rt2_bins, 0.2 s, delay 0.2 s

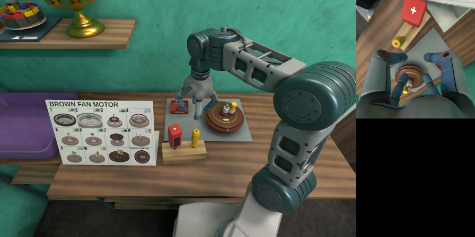R 472 181 1062, 1 0 -100, 99 17 1, 62, tips 0 -40 157, 40 0 157, 0 41 157, -40 0 157. Base. Head 9 51. Camera 15 176 1555, 62 10 -78, 16 -99 0

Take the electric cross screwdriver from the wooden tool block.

0 102 146 137 128 127 155 156 128 128 128 128 128 128 128 128 128 128 128 128 128 128 128 128 128
